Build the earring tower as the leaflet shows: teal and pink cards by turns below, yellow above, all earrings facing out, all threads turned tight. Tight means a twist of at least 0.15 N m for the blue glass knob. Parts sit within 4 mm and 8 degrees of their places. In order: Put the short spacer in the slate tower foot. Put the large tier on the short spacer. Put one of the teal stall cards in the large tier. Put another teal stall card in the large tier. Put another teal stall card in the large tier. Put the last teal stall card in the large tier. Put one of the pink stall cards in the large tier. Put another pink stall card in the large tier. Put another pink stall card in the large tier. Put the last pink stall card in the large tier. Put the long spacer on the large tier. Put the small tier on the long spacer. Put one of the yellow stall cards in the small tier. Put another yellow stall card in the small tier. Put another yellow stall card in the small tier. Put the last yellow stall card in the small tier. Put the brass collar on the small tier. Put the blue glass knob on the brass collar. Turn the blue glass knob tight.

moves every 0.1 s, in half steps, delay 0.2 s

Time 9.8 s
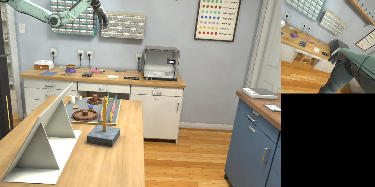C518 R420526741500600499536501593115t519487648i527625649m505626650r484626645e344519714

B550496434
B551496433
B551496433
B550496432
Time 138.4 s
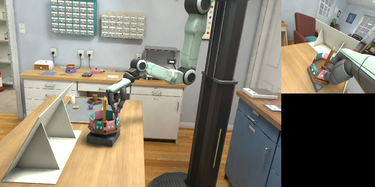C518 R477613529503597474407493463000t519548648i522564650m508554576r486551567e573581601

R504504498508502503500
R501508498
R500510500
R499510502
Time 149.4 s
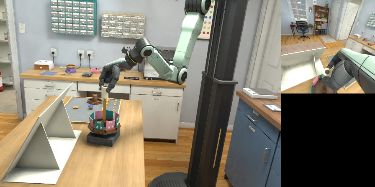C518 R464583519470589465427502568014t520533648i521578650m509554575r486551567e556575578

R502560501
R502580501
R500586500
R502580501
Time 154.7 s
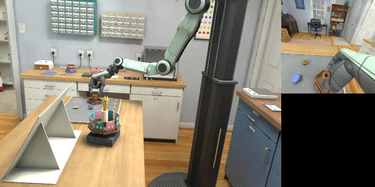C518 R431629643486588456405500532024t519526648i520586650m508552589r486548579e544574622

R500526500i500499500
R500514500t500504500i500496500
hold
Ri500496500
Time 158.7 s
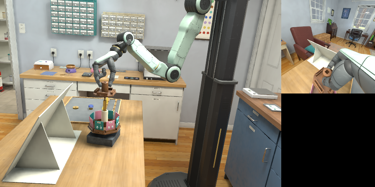C518 R463577520514589456404501471013t519533648i521576650m508554575r486551567e548575589

R500500500
hold
hold
hold
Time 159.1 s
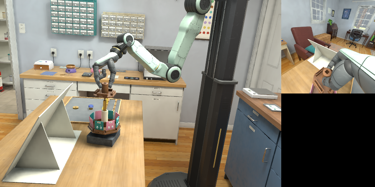C518 R463578520514588455405500470013t519533648i521576650m508554575r486551567e548576590

R502510501497504501500
R502520501496506502500
R503526499498504503500
R501526498
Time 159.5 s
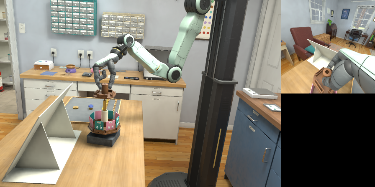C518 R463580520513588454404499472013t519533648i521576650m508554575r486551567e549576590

R500524500
R499518502
R499514502
R500512500500502500500
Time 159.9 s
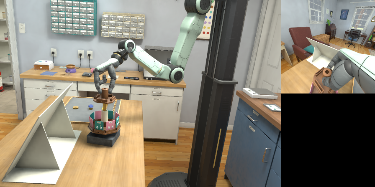C518 R463586520511588453404498473013t519533648i521576650m508554575r486551567e553577592

R502508501
hold
R500500500
hold
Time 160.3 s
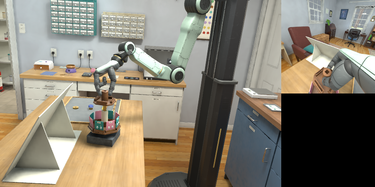C518 R463588520511588453403498474013t519533648i521576650m508554575r486551567e554578592

hold
R500514500
R501530498
R501540498502498501500
R500540500
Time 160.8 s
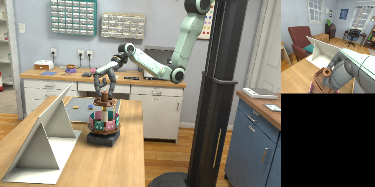C518 R463590520511588453404498474013t519533648i521576650m508554575r486551567e555578592

R500532500
R502520501
R502508501
hold
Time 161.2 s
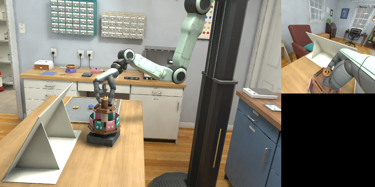C518 R463598519511588454404498473013t519533648i521576650m508554575r486551567e557578593

hold
Rt501506499i501494499
Rt499500500i500499500
Rt500499500i500501500
Rt500499500
Rt500499500i500501500
Rt500499500
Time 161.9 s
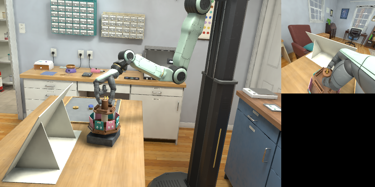C518 R463598520511588454404498473015t519532648i521577650m508554575r486551567e558578594

Rt500495500i499505500m500500501r500500501
Rt500494500i499508499m500500502r500498506
Rm500499509r500497508
Rt501499500i500503500m500500507r500497508
Rm500500507r500499506
Rt500501500m500498505r500500504
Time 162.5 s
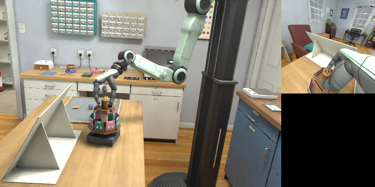C518 R463599520511588454404498473025t519525648i520585650m508554579r486549572e558578594

R499490504m500499505r500501503
R495472514m500500504
R494462527500494500500t500497500i500503500r500500501
R494468540504486501500
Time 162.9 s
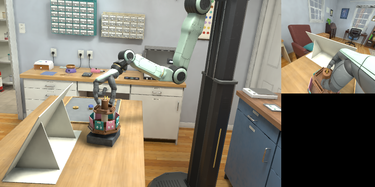C518 R463598520511588454404498473024t520526648i520586650m508552587r486548579e558578594

R495488550508472503500
R496516558509456504500
R500534563511448505500
R502542564513444506500
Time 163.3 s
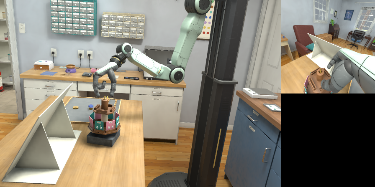C518 R462592528515590458408497462028t519523648i520589650m508553590r486548580e554578595

R504548566513442509500
R504550566510440510500
R505550567509440511500
R507552568510440514500
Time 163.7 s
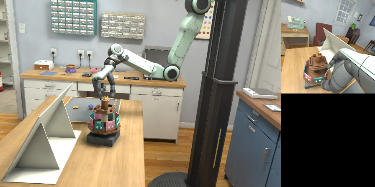C518 R463601543524594475432498427029t519523648i520589650m508553590r486548580e547576598

R508554566508440513500
R508554563507442512500
R507556553505452511500
R504556537503466509500
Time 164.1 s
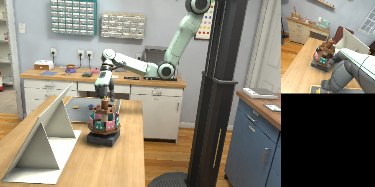C518 R465613559522597492472498404029t519523648i520589650m508553590r486548580e540574601

R504550519504482505500
R502538508502494501500
R499524502
R500510500502500501500
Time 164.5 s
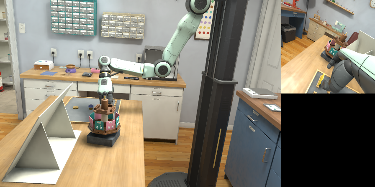C518 R466626568517599499499499400029t519523648i520589650m508553590r486548580e537572602

hold
hold
hold
hold
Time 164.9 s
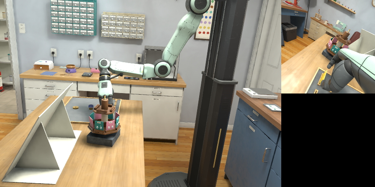C518 R465629569516599500500500400029t519523648i520589650m508553590r486548580e537572602

R500510500
R501522498
R503522499
R502518501t500502500i499498500
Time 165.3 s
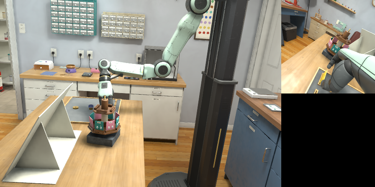C518 R465630568516599500500500400029t519523648i520589650m508553590r486548580e537572602

R500510500t500505500i500495500
Rt500502500i500498500m500499499r500500499
Ri500499500m500499500r501500500
Ri500499500
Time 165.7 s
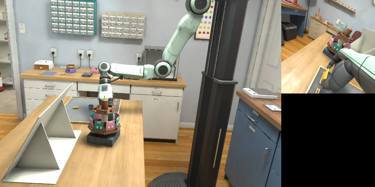C518 R466634568516599500500500400024t520526648i520586650m508553590r486548580e537572602

Rt500501500i500497500m500500499r500500499
R500496500m500500498r499500498
R500478500t500502500i500499500m499500500r499500500
R498458496499500502500i500497499
R485434475498506506500m500500499r500500499
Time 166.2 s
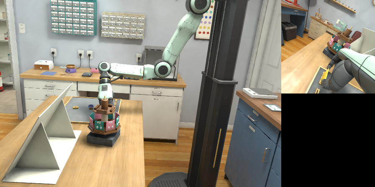C518 R466633568516599500500500400024t519526649i520585650m508552588r487548578e537572602

R474416453496512509500
R465408435492514512500i500498500m500500498
R458406423492516512500r500500499
R458404416493516510500
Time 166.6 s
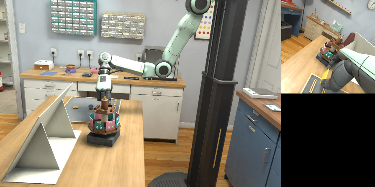C518 R462619563511599498495498400023t519526649i520584650m508552588r486548578e537572601

R463406412493514507500
R477414407492510502500
R487424402489508498500
R499450410492504494500
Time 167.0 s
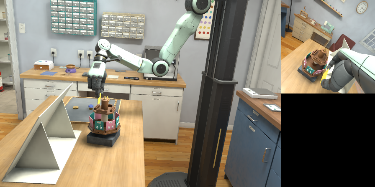C518 R453596542503600491483492402023t519526649i520584650m508552587r486548577e531569595

R510480425494500491500
R510508454496500492500
R505522482
R501518498498500499500
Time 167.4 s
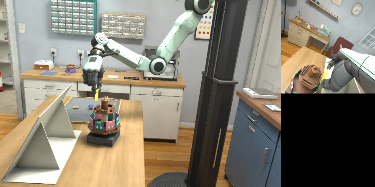C518 R453587523508599487481488403023t519526649i520584650m508552587r486548577e526565587

hold
hold
hold
hold
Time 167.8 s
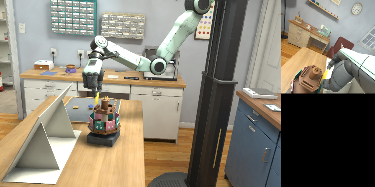C518 R454590522510599486480488403023t519526649i520584650m508552587r486548577e526565586

R501504498
R504508498
R504512498
R500510500
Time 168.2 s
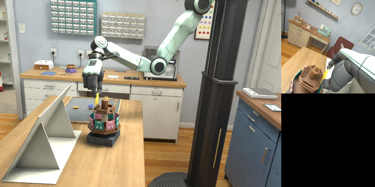C518 R454590522509599486480488403023t519526649i520584650m508552587r486548577e526565586

R499508502
R501504503
R501502503502500501500
R502500501504500501500
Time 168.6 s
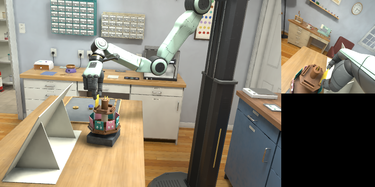C518 R454593522510599486480488403023t519526649i520584650m508552587r486548577e527566586

R501500496508500498500
R498502492512500496500
R498504492514500497500
R498506492513500499500
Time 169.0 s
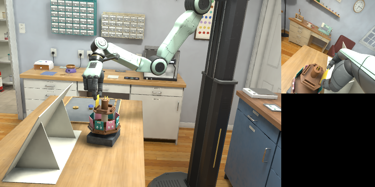C518 R454593522510599490480493402023t519526649i520584650m508552587r486548577e527565586

R499508494
R499510497503500499500
hold
hold
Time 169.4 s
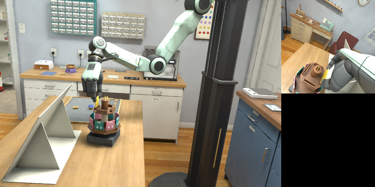C518 R454595520511599498480500402023t519526649i520584650m508552587r486548577e525563583

hold
Ri500499500
Rt500501500
Rt500499500i500501500
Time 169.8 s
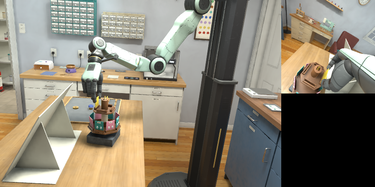C518 R454595520511599498480500402023t519526649i520584650m508552587r486548577e525563582

hold
Rt500499500i500501500
Rt500498500i500501500
Rt500497500i500503500
Rt500498500i499504500m500500501r500500501
Rm500500502r500500502
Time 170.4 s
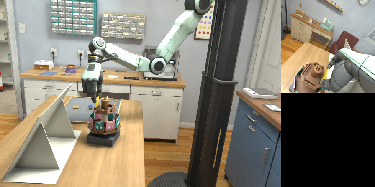C518 R454595520511599498480500402025t519525649i520585650m508552587r486548577e525563582

Rr500500502
R500496500m500500502r500500502
R499480502t500501500
R499466509m500501501
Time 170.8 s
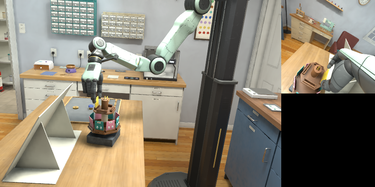C518 R454595520511599498480500402029t519522649i519590650m508552588r486548579e525563582

R491472538493502500500
R483492571488502499500i500499500
R480522600488500499500
R480546617489496498500
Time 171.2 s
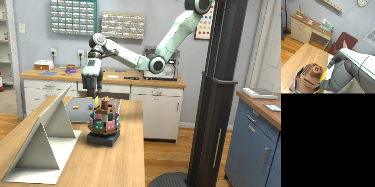C518 R453590524511599496479498402029t519523649i519590650m508552589r486548580e524563584

R486560619493494495500
R495566613498490496500
R501570608502486497500
R505572605507484497500
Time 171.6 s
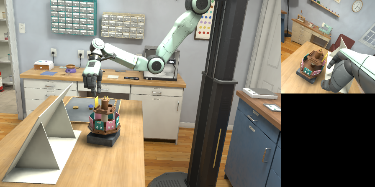C518 R449598548513598488481491402028t519523649i519589650m508553589r486548580e525566596

R506570604509484497500
R509566596512484496500
R507560575512486496500
R505554552508490498500
